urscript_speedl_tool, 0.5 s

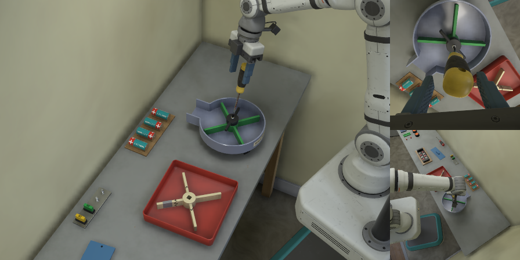R 133 1009 1113, -15 97 -20, 50 -10 -86, 60. Base. Camera 1268, 0 75 66, 100 0 0

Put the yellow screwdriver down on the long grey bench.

speedl(in_tool([0.025, -0.001, 0.000, 0.00, 0.00, 0.00]), a=5)
rq_move(116)
set_base([0.000, 0.000, 0.000])
